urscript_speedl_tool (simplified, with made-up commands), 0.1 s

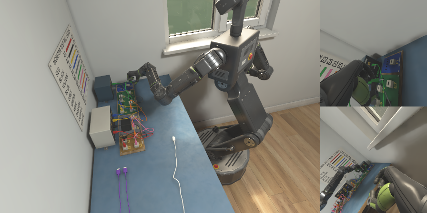R 255 768 1336, -67 9 -74, -74 1 67, 9, tips 18 30 106, 18 64 108, 7 44 74, -10 40 66, -21 39 60. L -286 791 1226, -45 89 -9, 72 30 -62, 0, tips 16 -35 106, 19 -56 109, 7 -45 62, -10 -43 56, -22 -42 51. Base. Camera 898, -6 65 76, 100 9 0

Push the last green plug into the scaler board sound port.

right: speedl(in_tool([0.000, 0.000, 0.000, 0.00, 0.00, 0.00]), a=5)
right: rq_move(232)
right: set_thumb([0.000, 0.000, 0.000])
right: set_index([0.000, 0.000, 0.000])
right: set_middle([0.000, 0.000, 0.000])
right: set_ring([0.000, 0.000, 0.000])
right: set_little([0.000, 0.000, 0.000])
left: speedl(in_tool([-0.111, -0.038, 0.049, 0.24, -0.52, 1.00]), a=5)
left: rq_move(255)
left: set_thumb([0.005, -0.019, -0.015])
left: set_index([0.008, 0.017, -0.023])
left: set_middle([0.000, 0.000, 0.000])
left: set_ring([0.000, 0.000, 0.000])
left: set_little([0.000, 0.000, 0.000])
set_base([0.000, 0.000, 0.00])
